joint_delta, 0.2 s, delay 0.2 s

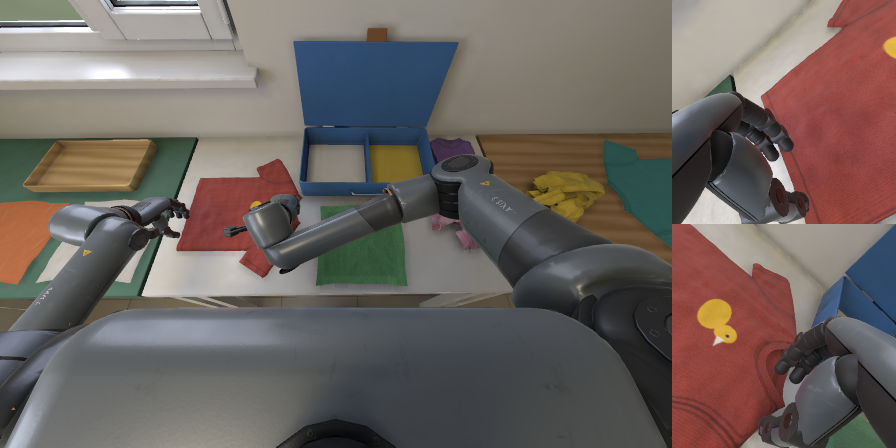R joints 64 14 -95 106 24 -91 112, 410 144 60, 0 -1 -100, 100 2 0, 45, tips 17 17 123, 26 77 125, 6 79 125, -15 78 121. L joints -35 52 10 125 41 -50 16, 402 445 59, 0 0 -100, -100 -1 0, 43, tips 17 -17 124, 26 -76 125, 6 -77 124, -15 -78 121. Torso joints 671. Base. Head 0 63. Camera 113 0 625, 45 0 -89, 0 -100 0

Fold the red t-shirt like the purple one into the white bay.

R490488474468485527513499t500499500i500500500m500499500r500500500 L510484470472476525493502t499501500i500499500m500499500r500500500 B500500500
